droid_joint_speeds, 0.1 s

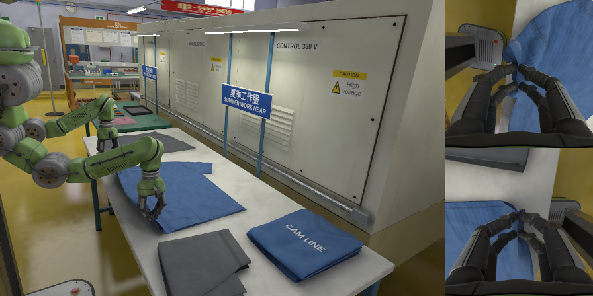R joints 18 -23 59 72 127 139 -73, 426 -312 86, 0 0 -100, -100 -2 0, 0, tips 18 -8 147, 18 7 147, -18 5 147, -18 -11 147. L joints -8 -44 75 86 109 160 -53, 369 160 154, 0 0 -100, 98 18 0, 0, tips 18 4 147, 18 -11 146, -18 -10 147, -18 6 147. Torso joints 760. Base. Camera 166 -1199 667, 50 80 -33, 86 -51 5

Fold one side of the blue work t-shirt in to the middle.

[-0.06, 0.19, -0.03, -0.15, -0.01, 0.01, 0.04, 1.00, 0.000, 0.000, 0.000, 0.000, 0.000, 0.000, 0.000, 0.000, 0.000, 0.000, 0.000, 0.000, 0.06, 0.52, 0.12, -0.65, 0.04, -0.05, -0.32, 1.00, 0.000, 0.000, 0.000, 0.000, 0.000, 0.000, 0.000, 0.000, 0.000, 0.000, 0.000, 0.000, 0.000, 0.000, 0.000, 0.00]
